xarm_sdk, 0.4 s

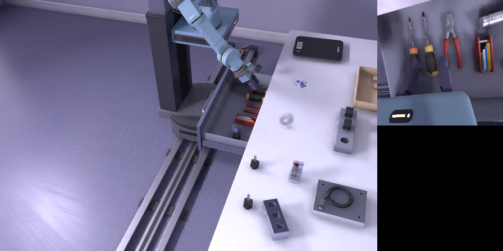R 427 -394 121, 64 2 -77, 3 -100 -1, 39. Base. Camera 715 -1776 1253, -30 65 -70, 93 36 -7
arm.set_servo_cartesian([427.3, -394.1, 121.0, -179.5, -39.6, 1.4])
arm.set_gripper_position(457)
base.move(0.0, 0.0, 0.0)

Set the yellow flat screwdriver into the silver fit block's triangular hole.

arm.set_servo_cartesian([440.4, -379.7, 91.5, -179.5, -39.6, 1.4])
